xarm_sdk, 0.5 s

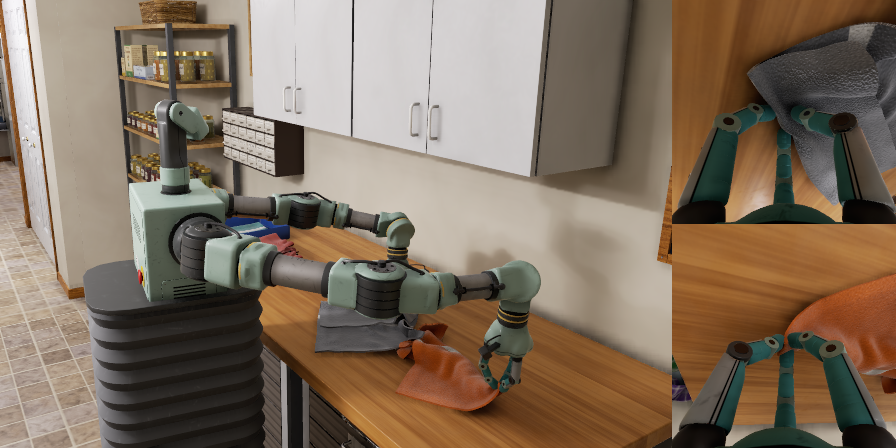R 587 -499 85, 1 10 -99, 14 98 10, 4, tips 0 -6 146, 9 7 146, -9 9 146. L 646 67 17, -7 -13 -99, -46 -87 15, 23, tips 0 18 146, 16 -10 147, -19 -11 146. Base. Camera -194 -1433 765, 38 88 -28, 92 -39 1
right.set_servo_cartesian([586.8, -498.6, 85.4, 174.1, -0.1, 171.8])
right.set_gripper_position(25)
right.move_thumb(0.0, -6.0, 145.9)
right.move_index(9.5, 7.0, 146.4)
right.move_middle(-8.5, 8.9, 145.6)
left.set_servo_cartesian([646.1, 66.5, 16.6, 171.3, 0.1, -27.8])
left.set_gripper_position(141)
left.move_thumb(0.0, 18.1, 146.1)
left.move_index(16.4, -9.8, 146.6)
left.move_middle(-19.1, -11.1, 146.3)
base.move(0.0, 0.0, 0.0)

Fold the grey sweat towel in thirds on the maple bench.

right.set_servo_cartesian([586.9, -498.7, 85.3, 174.1, 0.0, 171.8])
right.set_gripper_position(101)
right.move_thumb(0.0, 14.5, 132.4)
right.move_index(-16.6, -10.2, 125.8)
right.move_middle(14.4, -7.7, 126.6)
left.set_servo_cartesian([640.9, 58.6, 15.0, 169.2, 0.3, -27.7])
left.set_gripper_position(2)
left.move_thumb(0.0, 11.3, 146.6)
left.move_index(9.1, -5.2, 146.8)
left.move_middle(-12.8, -7.4, 146.4)
base.move(0.1, -0.2, 0.0)
